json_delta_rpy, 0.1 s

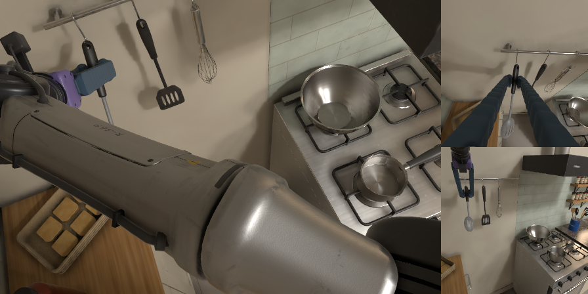R 875 416 1479, 71 -10 -70, -14 -99 0, 20. Camera 297 285 2076, 45 -8 -89, -36 -93 -10

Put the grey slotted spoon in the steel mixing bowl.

{"arm": {"position": {"x": -1.5, "y": 0.9, "z": 3.9}, "rotation": {"roll": 0.9, "pitch": 3.6, "yaw": 0.0}, "grip": 0.00}}
